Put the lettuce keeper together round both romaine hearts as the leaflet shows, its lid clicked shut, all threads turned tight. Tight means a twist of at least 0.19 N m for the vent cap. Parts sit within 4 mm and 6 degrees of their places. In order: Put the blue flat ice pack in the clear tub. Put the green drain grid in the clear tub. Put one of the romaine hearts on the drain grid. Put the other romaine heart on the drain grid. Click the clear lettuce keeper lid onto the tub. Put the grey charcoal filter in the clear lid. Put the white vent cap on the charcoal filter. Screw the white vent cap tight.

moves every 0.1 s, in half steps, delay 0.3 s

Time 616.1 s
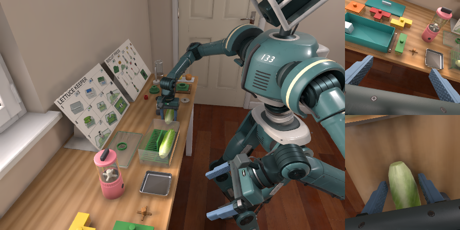C535 R494687506500600500402500518060e533614567 L523630344424564509511500599110e632628340

hold
R500500500500500500496
hold
R500500500500500500496
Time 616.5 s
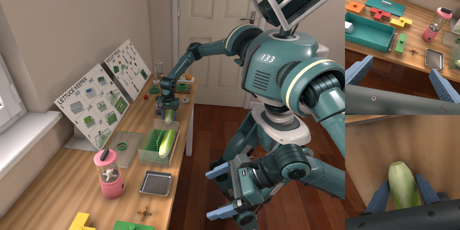C535 R494687506500600500402500518052e533614567 L523630344424564509511500599110e632628340

hold
hold
R500500500500500500496
hold
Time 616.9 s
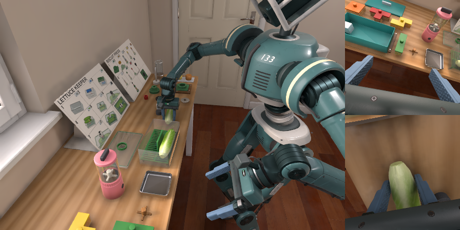C535 R494687506500600500402500518046e533614567 L523630344424564509511500599110e632628340

R500500500500500500506
hold
R500498500
R500486500
R498472499500500500506
R498460499
R500456500
R500460500
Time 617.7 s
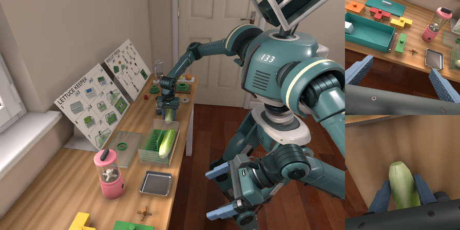C535 R494684506500600500402500518045e533613568 L523630344424564509511500599110e632628340

R502470501
R502482501
hold
hold
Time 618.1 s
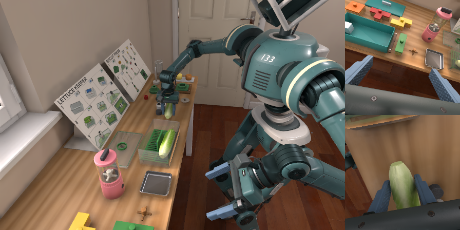C535 R494677506500600500402500518045e533611569 L523630344424564509511500599110e632628340

hold
R498478499
R497452494502500501500
R491424482
R486412466503500504500
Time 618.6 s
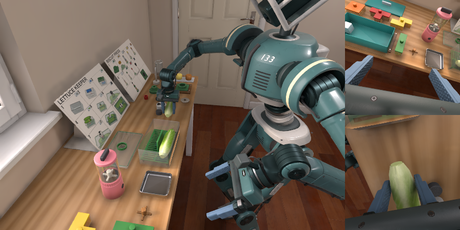C535 R494676506500600500402500518045e533610569 L523630344424564509511500599110e632628340

R476420442502502505500
R466442417503504508500
R460470403503504508500
R458492395503502508500
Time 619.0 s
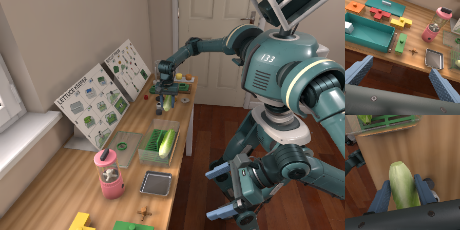C535 R492662502499600501402498518045e530607567 L523630344424564509511500599110e632628340

R458506395501502507500
R458510395501504507500
R458512395501504507500
R458512395501502507500
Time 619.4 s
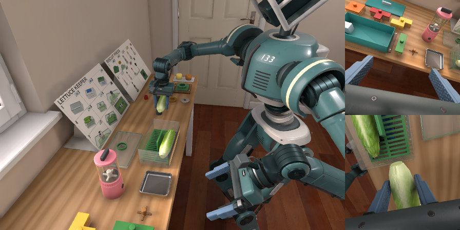C535 R484654483494600502402493521045e518609551 L523630344424564509511500599110e632628340

R459512397501502507500
R461512406
R469508425
R479506449
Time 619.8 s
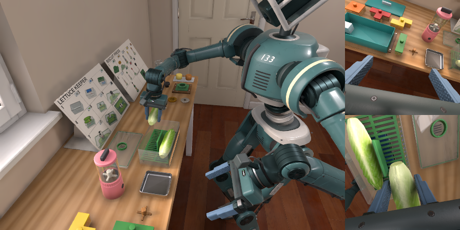C535 R475657459489599504403489523045e509611523 L523630344424564509511500599110e632628340

R489502474
hold
hold
hold
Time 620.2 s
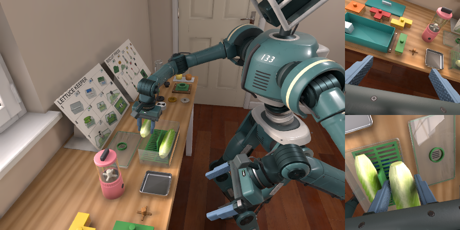C535 R470658445488599504404487523045e508610512 L523630344424564509511500599110e632628340

hold
hold
hold
hold
R518504487
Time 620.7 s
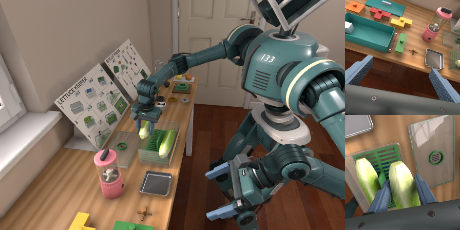C535 R469659444488599503404487523045e508610511 L523630344424564509511500599110e632628340

R532510474
R530522473
R518530482
R505536494
R501536498499500502500
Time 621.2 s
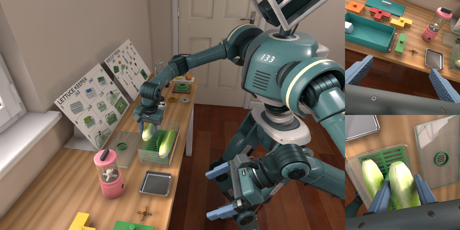C535 R473660441488599503404487523045e508611509 L523630344424564509511500599110e632628340

R500536500
R497534501
R497534501
R497534501
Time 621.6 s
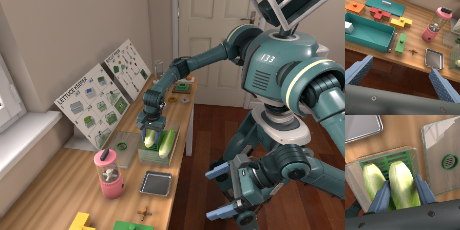C535 R474668440487599503404487523045e509614508 L523630344424564509511500599110e632628340

R500532500
R499528502
R499522502
R499518502
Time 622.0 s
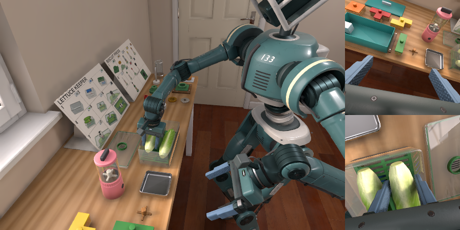C535 R474675440487599503404487523045e510617507 L523630344424564509511500599110e632628340

R500510500
R502504501
hold
hold
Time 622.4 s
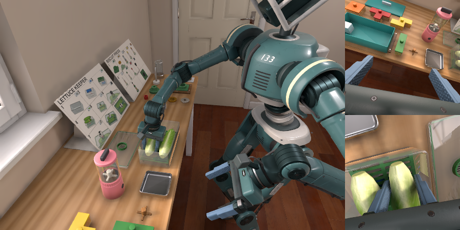C535 R474680440487599503404486523045e511619507 L523630344424564509511500599110e632628340

R499502502501500498510
R499502502501500498506
R500502500500500500500
hold
